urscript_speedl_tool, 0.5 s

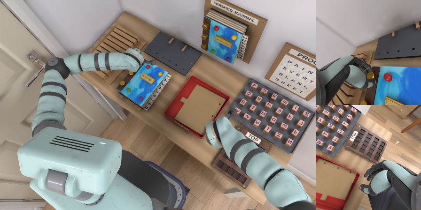R 74 867 227, -38 71 59, 39 71 -59, 20, tips 13 23 104, 20 56 105, 5 56 105. L -204 965 595, 1 100 0, 20 0 -98, 16, tips 13 -26 104, 20 -54 105, 5 -55 105. Base. Camera 1029, -12 92 36, 99 12 0

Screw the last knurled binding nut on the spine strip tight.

speedl(in_tool([0.000, 0.000, 0.000, 0.00, 0.00, 0.00]), a=5) # right
rq_move(191) # right
set_thumb([0.000, 0.000, 0.000]) # right
set_index([0.000, 0.000, 0.000]) # right
set_middle([0.000, 0.000, 0.000]) # right
speedl(in_tool([0.000, 0.000, 0.001, -0.01, 0.00, 1.00]), a=5) # left
rq_move(254) # left
set_thumb([0.002, -0.008, -0.003]) # left
set_index([-0.001, 0.009, -0.002]) # left
set_middle([0.000, 0.006, -0.001]) # left
set_base([0.000, 0.000, 0.000])
